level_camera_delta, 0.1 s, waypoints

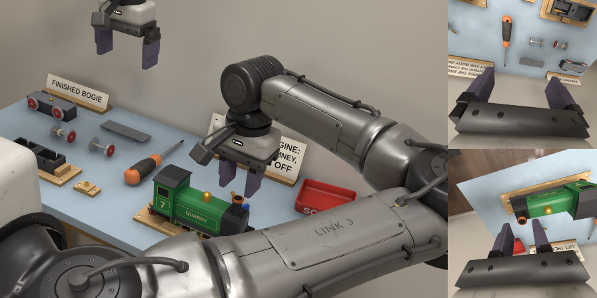R 75 504 705, 0 100 0, -85 0 52, 36. L -145 411 963, 0 100 0, -88 0 47, 94. Base. Camera 1499, 5 53 84, 100 -10 0

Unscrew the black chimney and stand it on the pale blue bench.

R500537500500500500500 L500500500 B500500500
